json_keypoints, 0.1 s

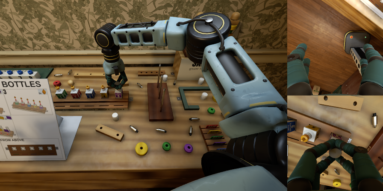R 567 -161 107, 0 0 -100, -15 -99 0, 0, tips 19 -4 131, 19 6 131, -19 5 130, -19 -5 130. L 329 404 242, 0 0 -100, 0 -100 0, 112, tips 19 66 131, 19 -66 131, -19 -66 131, -19 66 131. Base. Head -30 48. Camera 121 -39 518, 58 -34 -74, -51 -86 0
{"right": {"points": [567.1, -160.9, 227.1, 568.5, -150.9, 107.1, 565.6, -170.7, 107.1], "thumb": [18.8, -4.5, 130.9], "index": [18.6, 5.8, 131.5], "middle": [-18.6, 5.4, 130.0], "ring": [-18.6, -5.2, 130.1]}, "left": {"points": [328.9, 404.3, 361.5, 328.7, 338.2, 241.7, 328.6, 469.9, 241.4], "thumb": [18.6, 66.1, 131.1], "index": [18.6, -66.1, 131.0], "middle": [-18.6, -66.1, 131.0], "ring": [-18.6, 66.1, 131.0]}, "base": [0.0, 0.0, 0.000], "head": [-0.531, 0.830]}

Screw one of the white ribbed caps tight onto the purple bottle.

{"right": {"points": [567.0, -160.2, 226.6, 572.6, -152.0, 106.6, 561.0, -168.5, 106.6], "thumb": [18.8, 4.5, 125.9], "index": [18.6, -10.2, 122.5], "middle": [-18.6, -7.6, 123.0], "ring": [-18.6, 7.8, 123.1]}, "left": {"points": [329.1, 404.1, 361.5, 328.8, 338.0, 241.6, 328.8, 469.7, 241.4]}}
